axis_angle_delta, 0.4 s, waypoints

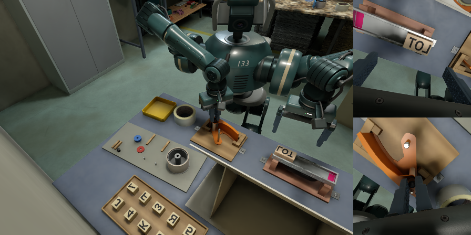R 316 30 933, 0 0 -100, 72 -69 -1, 11. L 352 301 1009, 0 0 -100, 0 -100 0, 110. Base. Camera 869 228 1513, -59 -40 -70, -49 87 -7

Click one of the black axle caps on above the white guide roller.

right position: 0.0 0.0 0.3; gripper: 0.0
left position: 0.0 0.0 0.0
base: 0.0 0.0 0.0
